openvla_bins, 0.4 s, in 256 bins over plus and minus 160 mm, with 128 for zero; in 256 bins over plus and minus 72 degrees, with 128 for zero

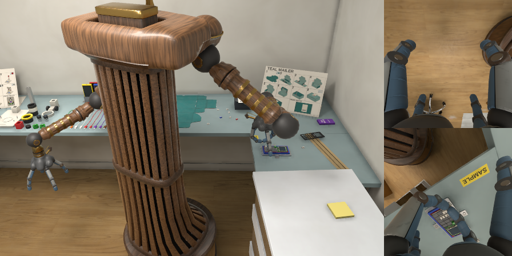R 412 83 1850, 4 85 53, 99 -11 10, 3, tips 0 -11 163, 137 0 165, 0 12 163, -136 0 165. L -859 306 1883, 4 85 52, 75 -37 55, 195, tips 0 110 179, 110 0 179, 0 -110 179, -110 0 179. Base. Camera 1866, -4 -85 -52

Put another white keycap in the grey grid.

158 152 90 129 145 138 0 128 128 128 128 128 128 128 128 128 128 128 128 128 128 127 128 128 128 255 128 128 128 128 128 128 128 128 128 128 128 128 128 128 128
